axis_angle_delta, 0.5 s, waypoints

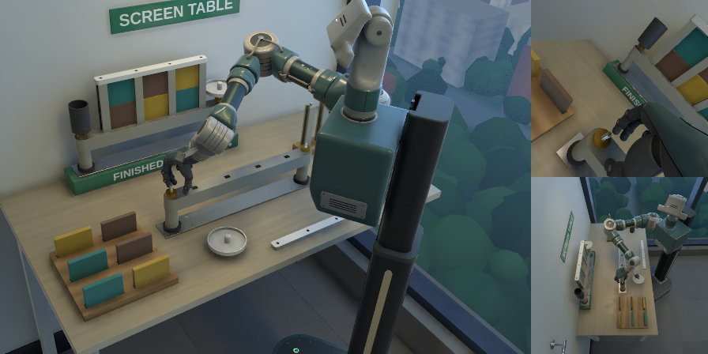R 484 16 135, 1 1 -100, 96 -29 0, 34, tips 15 22 125, 24 72 126, 6 71 125, -10 40 66, -22 39 59. Base. Camera -115 1118 1073, 25 -77 -58, -93 -36 7

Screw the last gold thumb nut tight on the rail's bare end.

position: 1.4 2.7 -0.1; rotation: -0.64 0.57 -0.52 0.4; gripper: 3.1; thumb: 0.2 0.3 -0.1; index: 0.0 -0.1 -0.1; middle: 0.0 0.0 0.0; ring: 0.0 0.0 0.0; little: 0.0 0.0 0.0
base: 0.0 0.0 0.1
